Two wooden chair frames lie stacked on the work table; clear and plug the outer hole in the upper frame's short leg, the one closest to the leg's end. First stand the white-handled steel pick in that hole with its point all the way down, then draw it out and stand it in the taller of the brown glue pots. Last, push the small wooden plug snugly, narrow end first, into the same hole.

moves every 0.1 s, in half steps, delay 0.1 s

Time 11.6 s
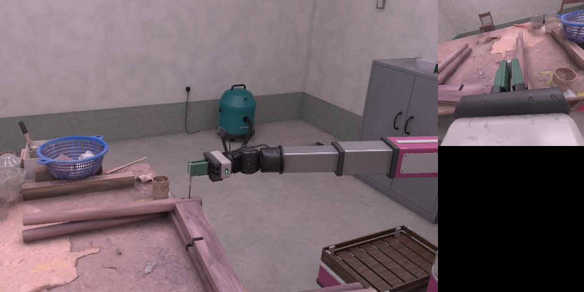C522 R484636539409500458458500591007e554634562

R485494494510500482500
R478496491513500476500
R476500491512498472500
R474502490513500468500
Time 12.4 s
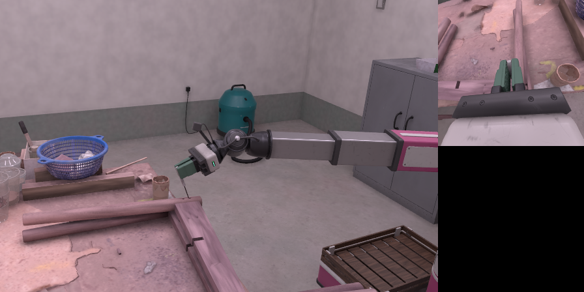C522 R475638534417540461458500591007e541619557

R496498501501502496521
R500498502500500500500
hold
R502496502
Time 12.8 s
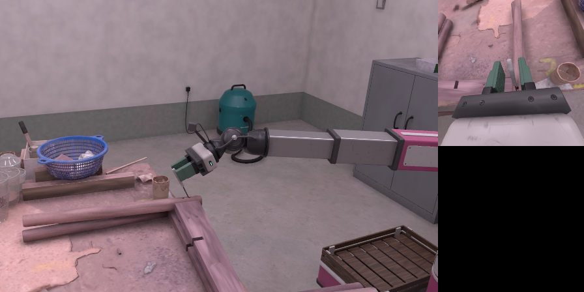C522 R474638534418543462458500591028e540618556

hold
R494496499
R481496493
R472496488
R470496488
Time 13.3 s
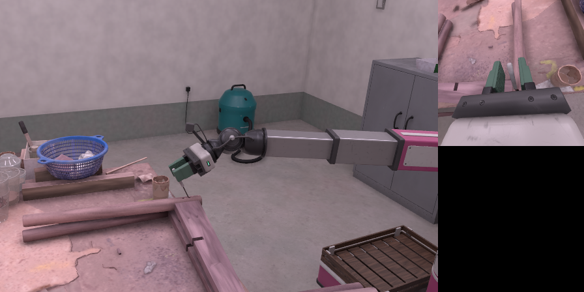C522 R471638533418542462458500591028e536618555

R479496493
hold
hold
hold
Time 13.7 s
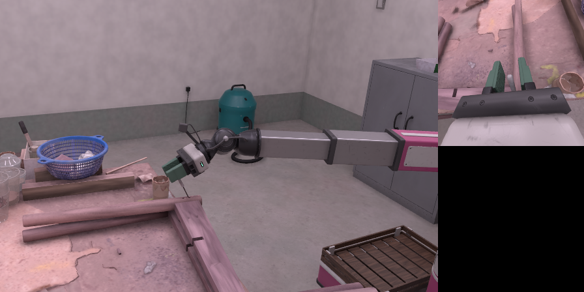C522 R468638532418542462458500591028e534618554

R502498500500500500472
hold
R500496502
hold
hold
